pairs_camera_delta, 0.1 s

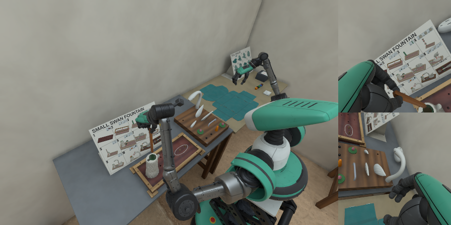R 506 -215 1180, -3 74 67, -100 1 -6, 31, tips 15 23 125, 23 69 125, 6 70 125, -10 40 66, -21 39 60. L -85 77 735, -3 73 68, 66 52 -53, 0, tips 15 -36 124, 16 -56 125, 6 -45 63, -10 -43 56, -22 -41 51. Base. Camera 889, 4 -74 -67

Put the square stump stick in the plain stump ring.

R: position x=+0 y=+0 z=+0 grip=-1 thumb thumb_x=+0 thumb_y=+0 thumb_z=+0 index index_x=+0 index_y=+0 index_z=+0 middle middle_x=+0 middle_y=+0 middle_z=+0 ring ring_x=+0 ring_y=+0 ring_z=+0 little little_x=+0 little_y=+0 little_z=+0 | L: position x=-14 y=+22 z=-18 rotation rx=-0.2 ry=-0.1 rz=+0.0 thumb thumb_x=+3 thumb_y=-13 thumb_z=-4 index index_x=+2 index_y=+12 index_z=-5 middle middle_x=+0 middle_y=+0 middle_z=+0 ring ring_x=+0 ring_y=+1 ring_z=+0 little little_x=+0 little_y=+0 little_z=+0 | base forward=+0 left=+0 turn_left=+0.0
